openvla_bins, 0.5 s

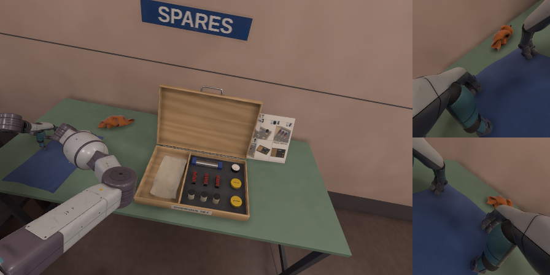R -699 66 1144, -13 73 67, 5 -67 74, 81, tips 21 7 153, 30 109 155, 6 108 155. L -909 24 1149, -13 73 67, -18 65 -74, 81, tips 21 -7 153, 30 -108 155, 6 -109 154. Base. Camera 928, 13 -73 -67

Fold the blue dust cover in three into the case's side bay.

128 130 129 128 128 128 154 128 134 128 128 124 128 128 124 128 128 129 129 128 128 128 156 128 123 128 128 132 128 128 132 128 128 128 128
